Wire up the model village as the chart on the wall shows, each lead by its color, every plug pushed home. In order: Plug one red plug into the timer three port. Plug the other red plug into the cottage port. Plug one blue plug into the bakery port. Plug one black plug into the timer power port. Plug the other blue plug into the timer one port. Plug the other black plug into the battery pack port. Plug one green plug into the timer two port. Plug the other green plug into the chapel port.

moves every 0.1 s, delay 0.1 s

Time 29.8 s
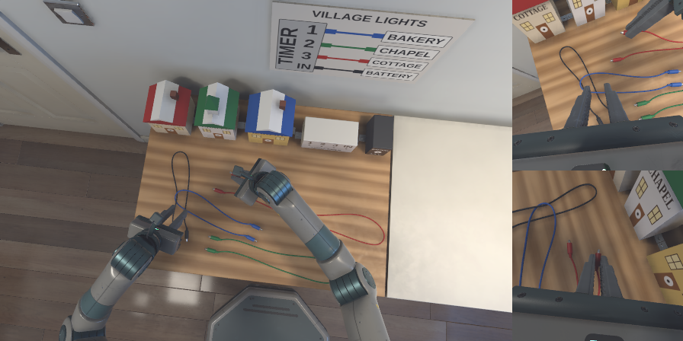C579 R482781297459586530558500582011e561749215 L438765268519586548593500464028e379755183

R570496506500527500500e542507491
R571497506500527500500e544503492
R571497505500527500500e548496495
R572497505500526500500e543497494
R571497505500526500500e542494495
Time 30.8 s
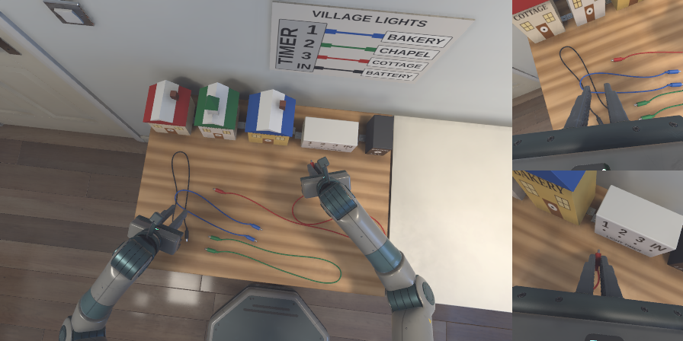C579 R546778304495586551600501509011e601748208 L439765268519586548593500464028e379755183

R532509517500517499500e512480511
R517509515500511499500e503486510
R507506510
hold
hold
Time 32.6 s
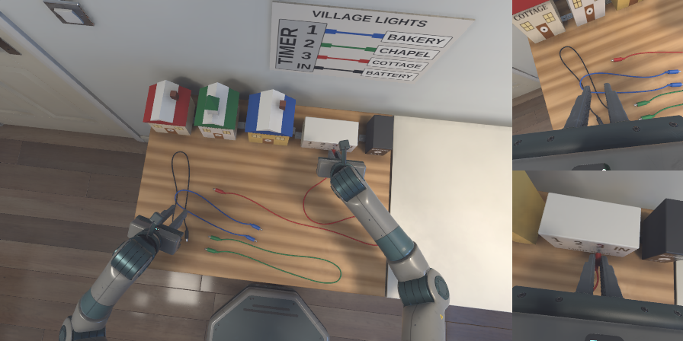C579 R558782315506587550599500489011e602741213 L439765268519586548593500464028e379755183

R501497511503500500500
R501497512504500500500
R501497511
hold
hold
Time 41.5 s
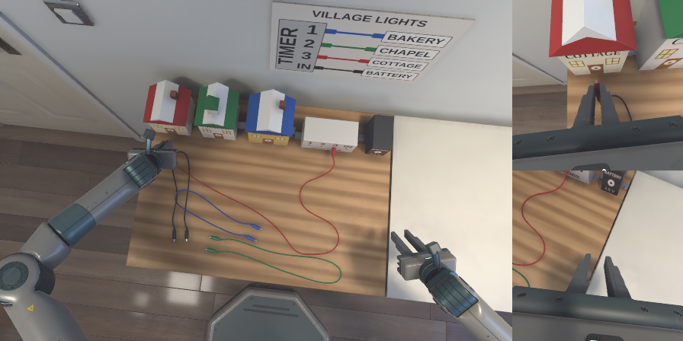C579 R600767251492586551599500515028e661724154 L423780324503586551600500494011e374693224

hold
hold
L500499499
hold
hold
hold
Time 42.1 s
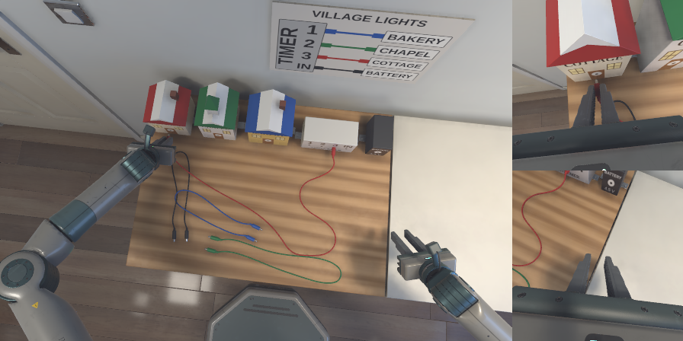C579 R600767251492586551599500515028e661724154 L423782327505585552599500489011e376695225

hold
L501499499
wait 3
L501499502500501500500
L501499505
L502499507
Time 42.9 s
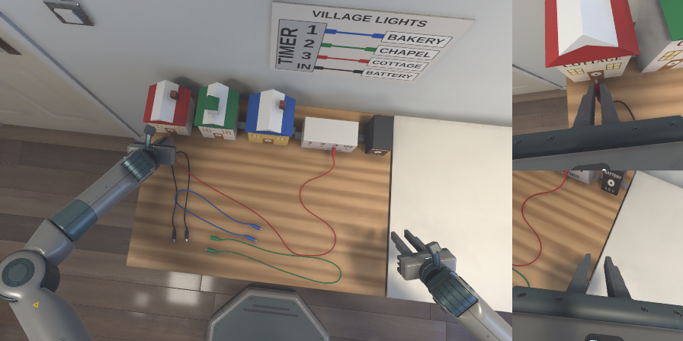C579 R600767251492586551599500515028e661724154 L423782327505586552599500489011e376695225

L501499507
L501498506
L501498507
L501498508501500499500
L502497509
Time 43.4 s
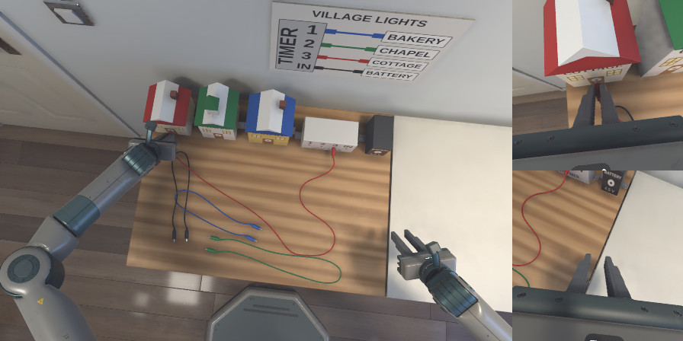C579 R600767251492586551599500515028e661724154 L423782330506586551599500488011e378695227

L503497511503501499500
L503496512
hold
hold
L502496507
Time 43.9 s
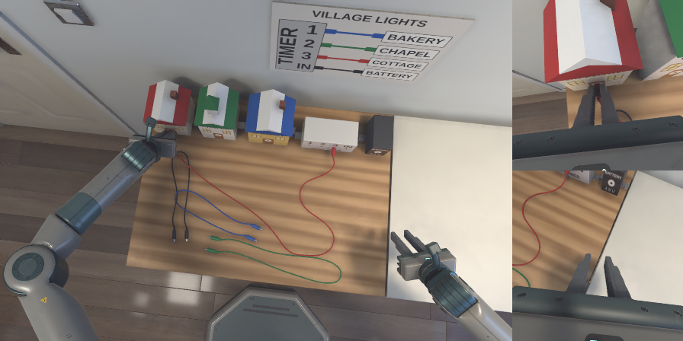C579 R600767251492586551599500515028e661724154 L424782333507586551599500488011e380696228

hold
hold
L501497502502500500500
L500498497501499500500
L500498496
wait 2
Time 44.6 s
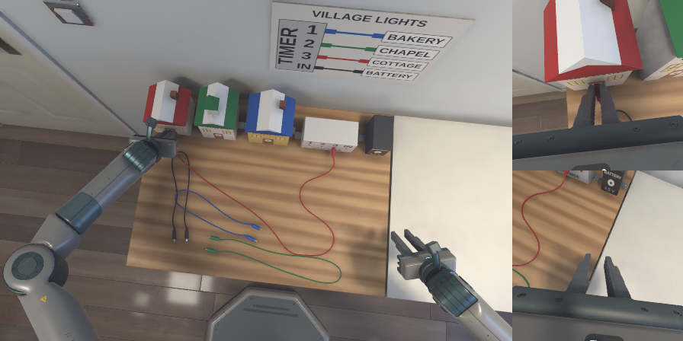C579 R600768251492586551599500515028e661724154 L424782333506586551599500489011e379696228

hold
L501498499500501500511
hold
L500498500
hold
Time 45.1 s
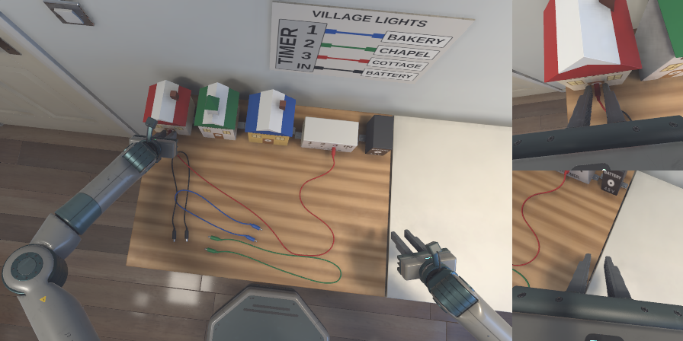C579 R600767251492586551599500515028e662724154 L424782332506585552599500488022e379696228

hold
hold
hold
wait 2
L500492493500500500506e497493498
L502486485500502500500
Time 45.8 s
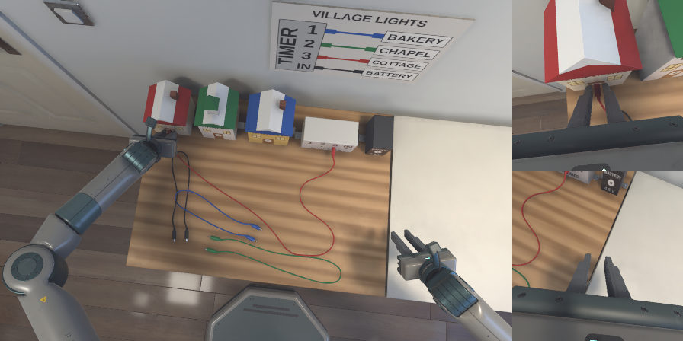C579 R600767251492586551599500515028e661724154 L424782332506586551599500488022e380696228

L511481473500510500500
L521483463500519500500
L532488458500527500500
L538493457500532500500
L542497457500534500500
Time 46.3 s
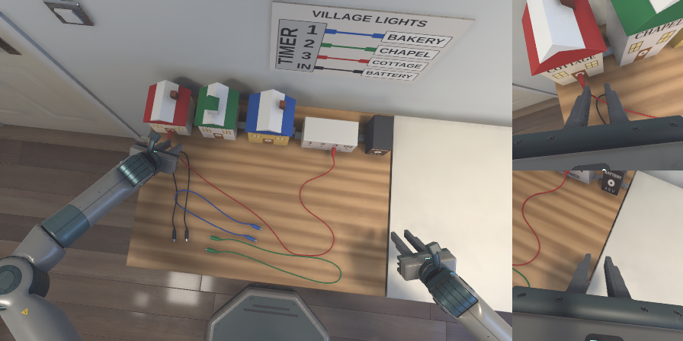C579 R600767251492586551599500515028e661724154 L432776319517585549594501466028e372691222

L543498457499534499500e494498494
L543499457499534499500e498499498
L542499457499535499500e501500501
L541500456500535500500e503502503
L541500457500535500500e506502506
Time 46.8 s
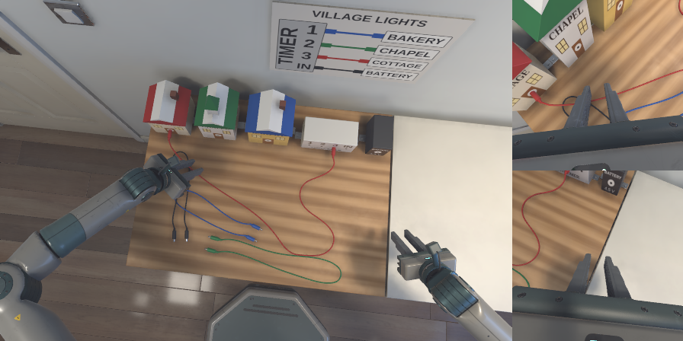C579 R600767251492586551599500515028e661724154 L450776301539586534565500424028e369690219

L541500456500535500500
L540500456499534499500
L540500455499534499500
L539500456499534499500
L538500456500534500500
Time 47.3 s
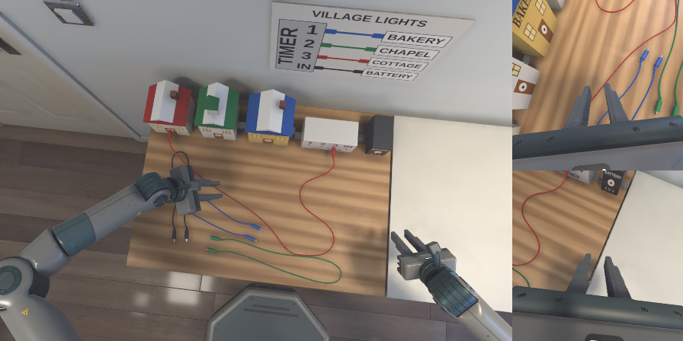C579 R600767251492586551599500515028e661724154 L468776283550586510519500402028e372692222

L537500456500534500500
L535500458500533500500
L532499461500530500500
L526500468499524500500
L519500476499518500500e520503514
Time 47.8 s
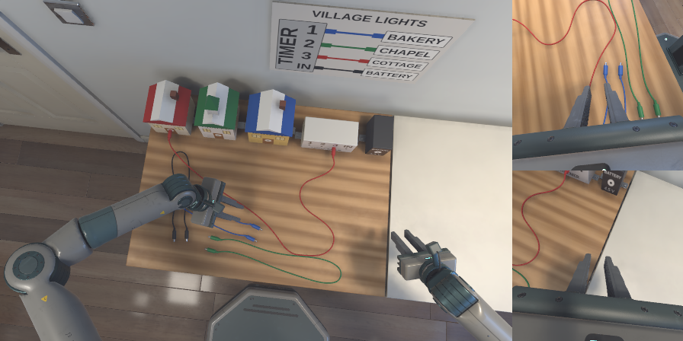C579 R600767251492586551599500515028e661724154 L483776265549586485470501405028e381695229

L510500486500511500500e513501509
Le507499505
L500499497
hold
hold
L503505498500500500497
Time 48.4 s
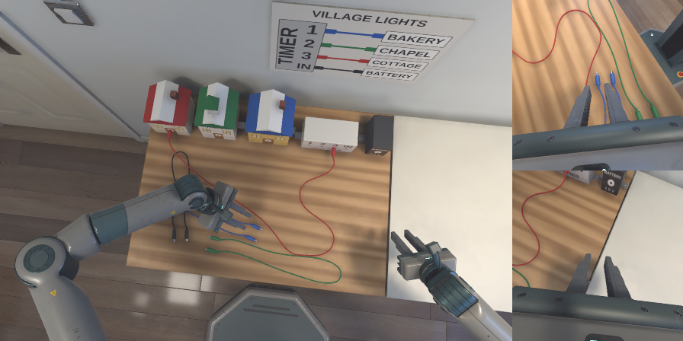C579 R600767251492586551599500515028e661724154 L487776260547586479458500409028e385695232

L506512496
L511521494499501500500
L513525492
L514526492
L513523493
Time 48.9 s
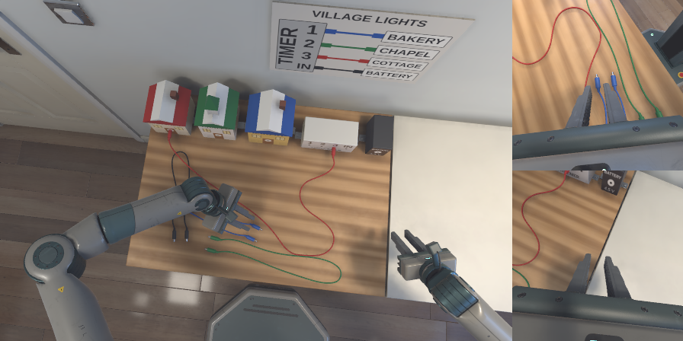C579 R600767251492586551599500515028e661724154 L490783259546586478457499410025e388699233

L510518494
L507512495
L503507497
hold
hold
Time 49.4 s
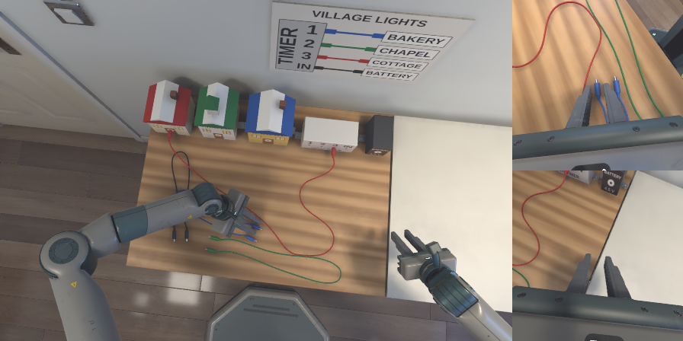C579 R600767251492586551599500515028e661724154 L495790257546586477457499410025e392704235

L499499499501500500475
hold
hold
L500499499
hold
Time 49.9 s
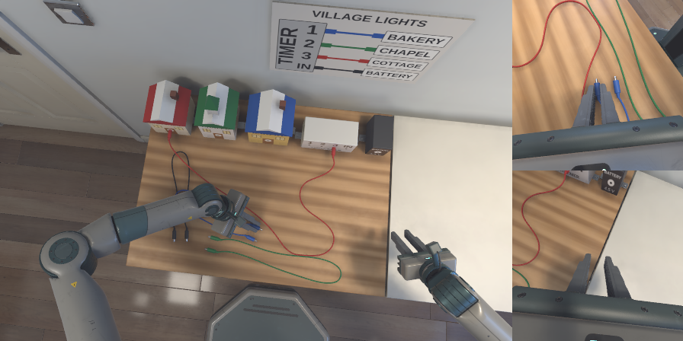C579 R600767251492586551599500515028e661724154 L495791257546586478457500410011e392704235

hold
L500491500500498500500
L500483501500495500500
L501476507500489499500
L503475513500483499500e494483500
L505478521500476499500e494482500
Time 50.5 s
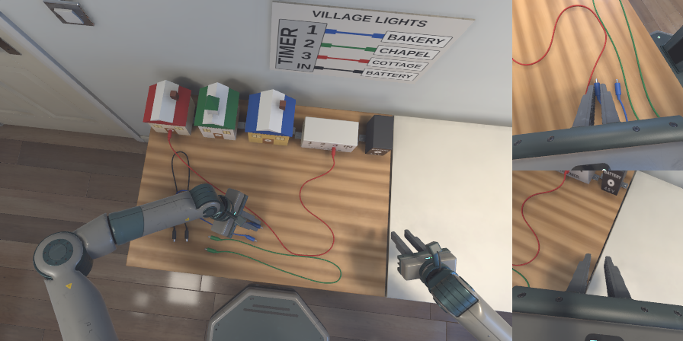C579 R600767251492586551599500515028e661724154 L495785258548586482465500406012e390701234

L506483527500472500500e499486502
L507488531500469500500e501492502
L507493533500468500500e505495504
L507495534500468499500e507496505
L507496534500468499500
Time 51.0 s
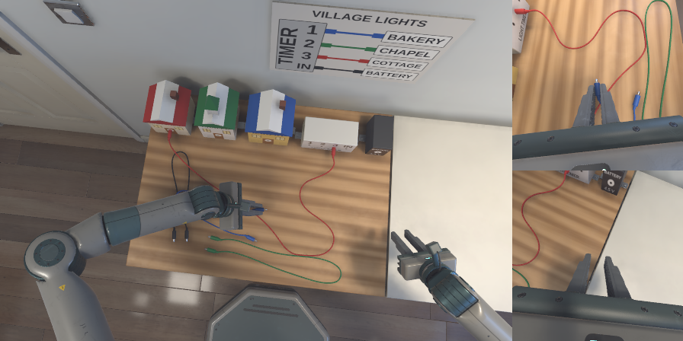C579 R600767251492586551599500515028e661724154 L498780271551586504508500400011e389696235

L506496534500468500500
L506497534501468500500
L505497534501468500500
L504497533501467500500
L504496533500467500500
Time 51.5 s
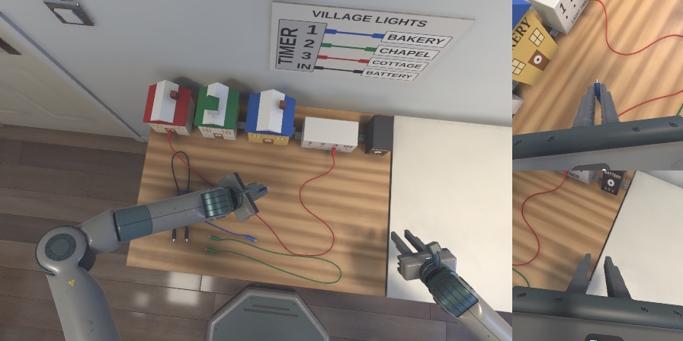C579 R600767251492586551599500515028e661724154 L501779288542586529557499418011e396697238

L504496533500467500500e528509512
L504497533501468500500e531507513
L503498533501468500500
L502499534501468500500
L502501534501468500500
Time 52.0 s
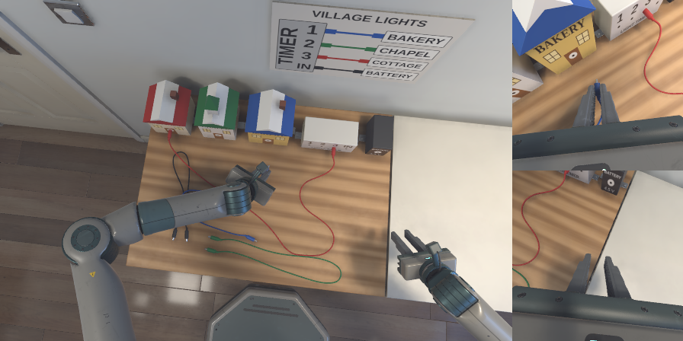C579 R600767251492586551599500515028e661724154 L503778303524586545589499455011e408701243

L502504534500471500500
L502507532500475500500
L501509527500482500500
L501509520501489500500
L500506511
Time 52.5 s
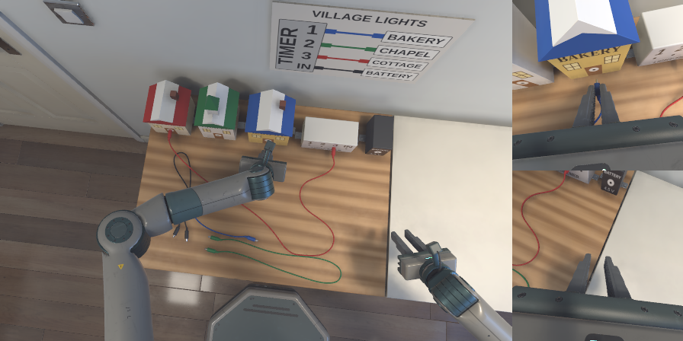C579 R600768251492586551599500515028e661724154 L504781316508586550599499486011e421705247

L500503504501498500500
hold
L499499499
hold
hold
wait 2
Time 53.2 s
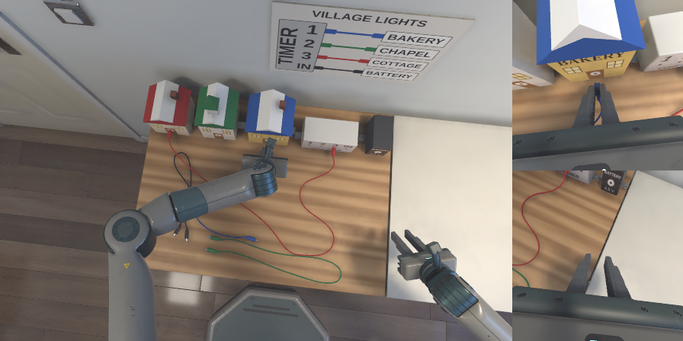C579 R600767251492586551599500515028e661724154 L504782318506586551599500489011e424706247

L498499499
hold
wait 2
L499499503
L500499506
L500498507
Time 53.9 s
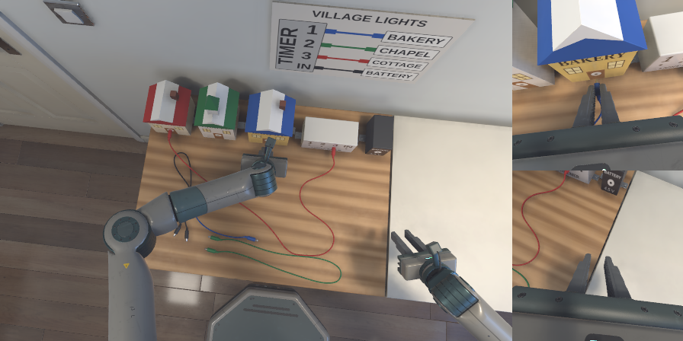C579 R600767251492586551599500515028e661724154 L504782319506586551599500489011e425706247

L500498507
L500498506
L500499507
L500499508501500500500
L499498510
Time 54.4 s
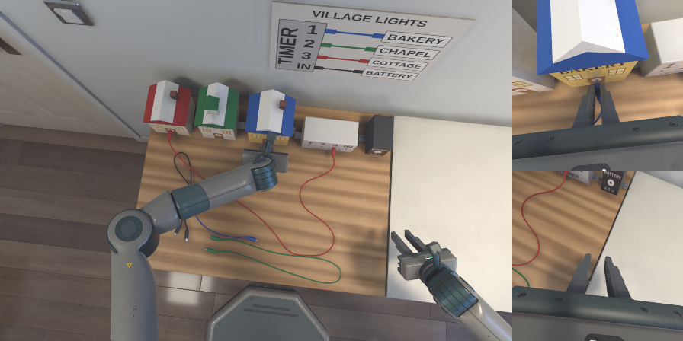C579 R600767251492586551599500515028e661724154 L504782321506586551599500489011e427706248

L498498512502500500500
L498498513503500500500e506497502
hold
L497498508
hold
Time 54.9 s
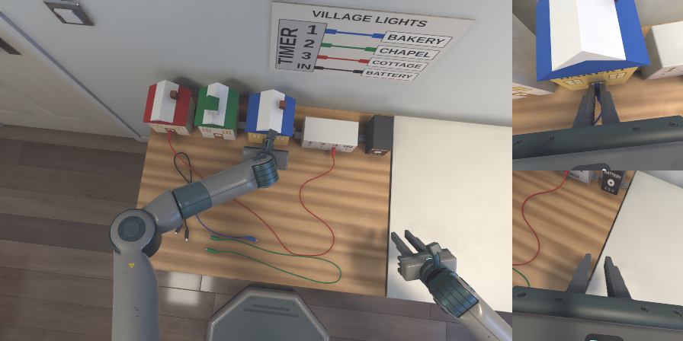C579 R600767250492586551599500515028e661724154 L504782323506586551599500488011e428705248

hold
L497498503502499500500
L498498498501499500500
L498498497
L498498497500500500500
L498498497
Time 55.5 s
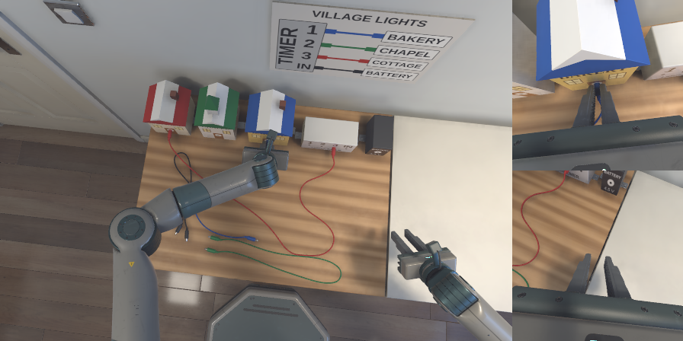C579 R600768251492586551599500515028e661724154 L504782323506586551599500489011e428705248

hold
hold
L498498499500500500511
L498498500
hold
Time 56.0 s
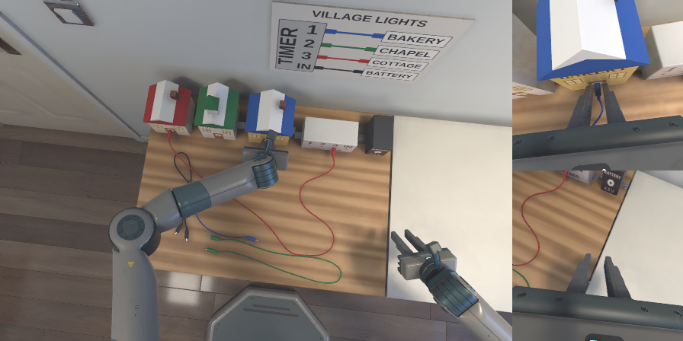C579 R600767251492586551599500515028e661724154 L504782323506586551599500488022e427705248

hold
hold
hold
hold
L498492493500500500506
L497485487500502500500
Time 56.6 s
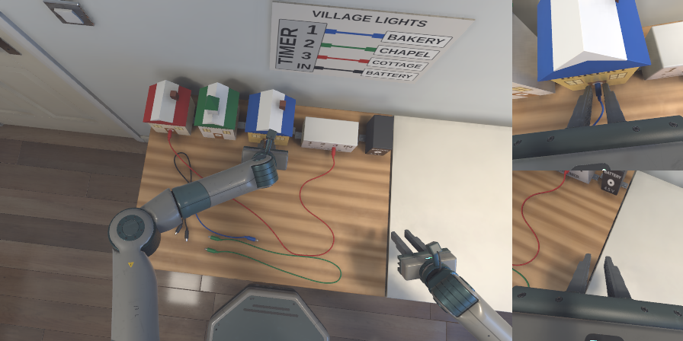C579 R600768251492586551599500515028e661724154 L504782323506586551599500488022e427705248

L492481480500510500500
L488483476500519500500
L483488476500527500500
L482493477500531499500
L482497480500533499500e456489486
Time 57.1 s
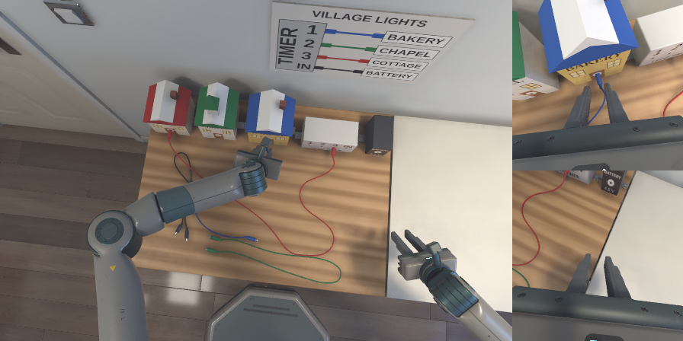C579 R600767251492586551599500515028e661724154 L500776315517586549594501466028e411701244

L482499481500533499500
L482499481500533499500
L482499480500533499500
L481499480500533499500
L480500480500533500500
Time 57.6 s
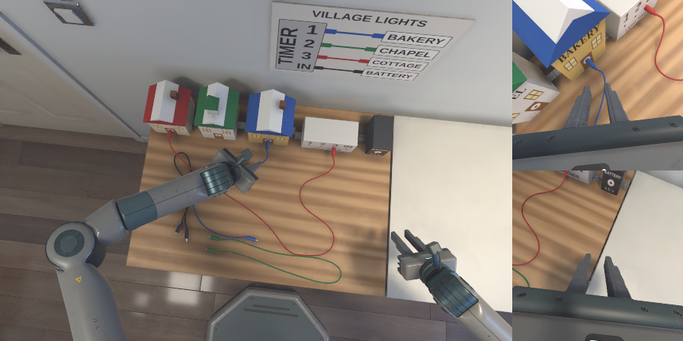C579 R600767251492586551599500515028e661724154 L493775307537585536570500428028e398697239

L480500480500533500500
L481499480500534499500
L480499479500534499500
L480499479500534499500
L479500478500533499500
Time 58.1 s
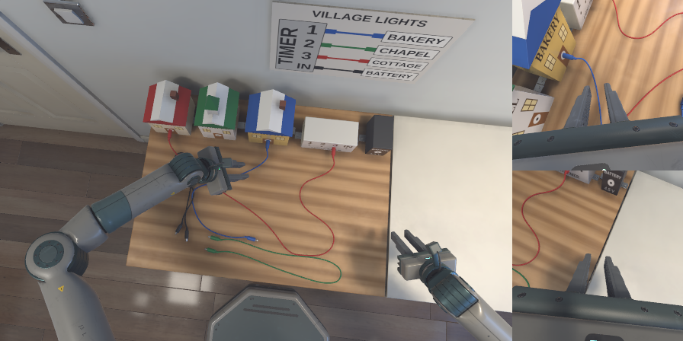C579 R600767251492586551599500515028e661724154 L485776299550585514527500404028e389698234

L479499478500533499500
L478500478500533499500
L477499479500534500500
L477500479500534500500
L477500479500533500500e513499509
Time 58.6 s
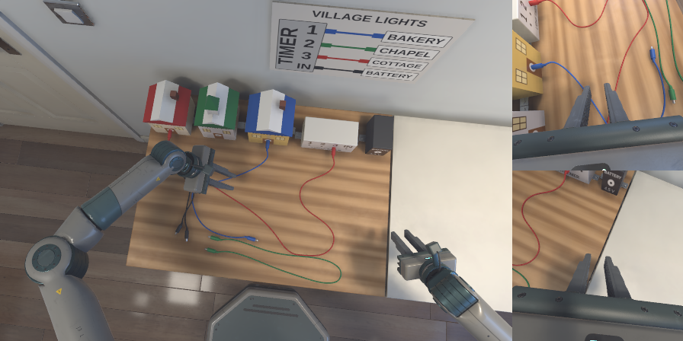C579 R600767251492586551599500515028e661724154 L475776290552585488477500403028e388701233

L476500479500533500500
L475499480500533500500
L474500480499533500500
L475500480499533500500
L475500480499533500500
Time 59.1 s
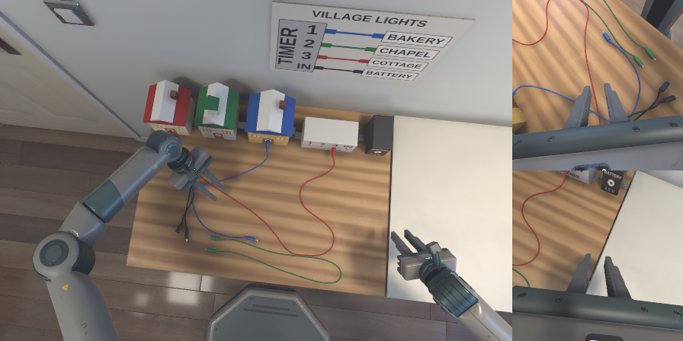C579 R600767251492586551599500515028e661724154 L465776281540584464433501426028e392701235

L474499481500533500500
L473499482500533501500
L473499482500533501500
L473500483499533501500
L473500483499533500500
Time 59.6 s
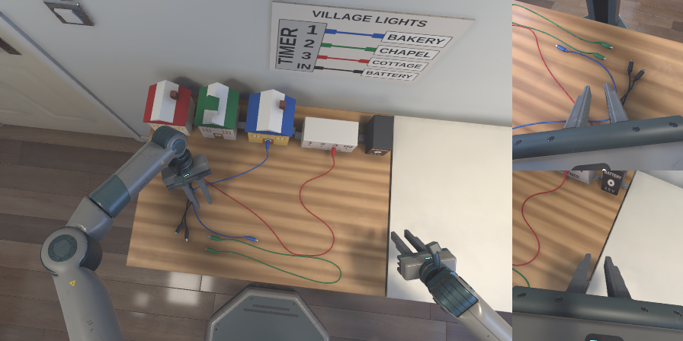C579 R600767251492586551599500515028e661724154 L454776273518584449406500467028e396700238

L473500483499533500500
L473499484500533500500e501493502
L473499485500531501500
L476499487500529501500
L480500489499523501500
